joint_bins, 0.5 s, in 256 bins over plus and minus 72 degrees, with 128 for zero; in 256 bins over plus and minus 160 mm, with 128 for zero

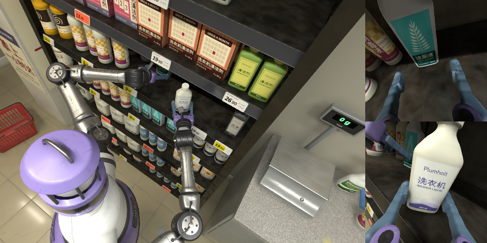R joints 87 -23 -81 61 -111 15 13, 433 408 1210, 16 98 -12, 99 -17 0, 70. L joints 63 120 -42 133 -121 79 73, 335 602 1244, 54 68 -50, 78 -63 0, 100. Torso joints 273. Camera 205 -209 1997, 22 54 -81, 97 -20 13

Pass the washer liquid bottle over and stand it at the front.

128 128 128 128 128 128 128 172 125 124 127 119 125 124 125 255 128
